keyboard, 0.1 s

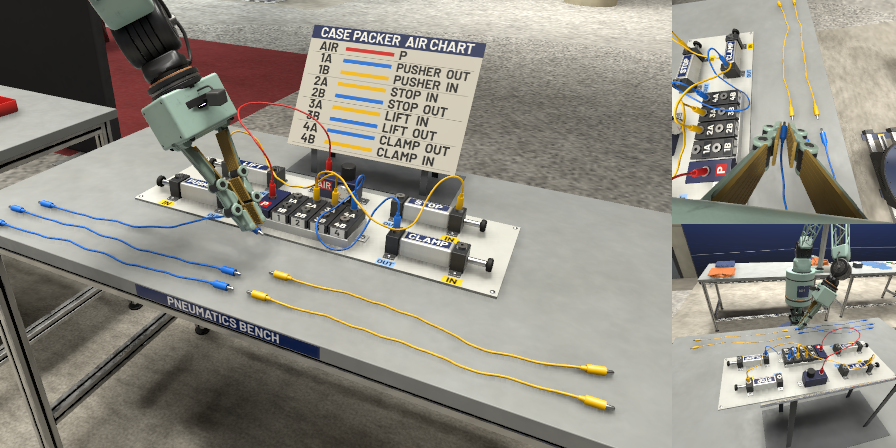R -141 467 846, 47 86 -19, -58 14 -80, 12. Camera 567, 1 49 87, 100 -3 0

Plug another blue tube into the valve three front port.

> d8 r5 i3 e2 j2 x12
